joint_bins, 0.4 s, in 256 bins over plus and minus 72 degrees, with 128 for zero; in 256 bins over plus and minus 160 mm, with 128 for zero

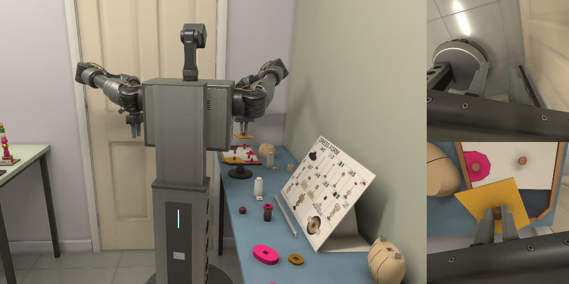R joints 110 19 -126 89 -61 19 -39, 577 -204 118, 0 -1 -100, -31 95 -1, 12. L joints 116 61 -122 132 -75 4 53, 385 385 126, 0 0 -100, 97 -25 0, 30. Torso joints 706. Base. Camera -1232 -284 627, 94 14 -30, 15 -99 2

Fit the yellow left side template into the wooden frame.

124 116 127 117 131 131 74 0 128 128 128 128 128 128 128 69 128 128 128 128
